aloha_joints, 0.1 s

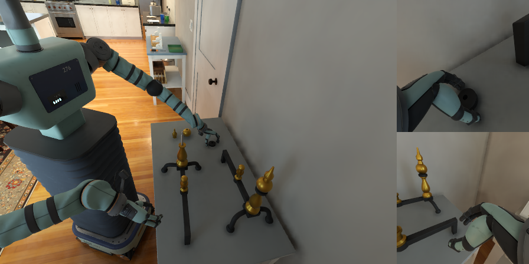R joints 27 56 -49 112 27 -58 130, 494 -200 949, 32 55 -77, 86 -50 0, 44, tips 13 11 105, 18 67 106, 3 68 106. L joints 40 35 -54 40 28 -32 95, 592 383 775, 21 -17 -96, -78 -63 -6, 63, tips 13 -1 104, 18 -77 106, 3 -77 106. Torso joints 358. Base. Camera 678 -449 1552, -16 75 -64, 96 27 6
[0.705, 0.608, -0.937, 0.693, 0.491, -0.555, 1.659, 0.79, 0.013, -0.001, 0.104, 0.018, -0.077, 0.106, 0.003, -0.077, 0.106, 0.474, 0.970, -0.847, 1.949, 0.469, -1.015, 2.275, 0.55, 0.013, 0.011, 0.105, 0.018, 0.067, 0.106, 0.003, 0.068, 0.106, 0.358, 0.000, 0.000, 0.000]

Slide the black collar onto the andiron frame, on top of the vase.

[0.705, 0.608, -0.935, 0.695, 0.489, -0.561, 1.664, 0.79, 0.013, -0.001, 0.104, 0.018, -0.077, 0.106, 0.004, -0.078, 0.106, 0.474, 0.970, -0.847, 1.948, 0.469, -1.014, 2.275, 0.55, 0.013, 0.011, 0.105, 0.018, 0.067, 0.106, 0.003, 0.068, 0.105, 0.358, 0.000, 0.000, 0.000]
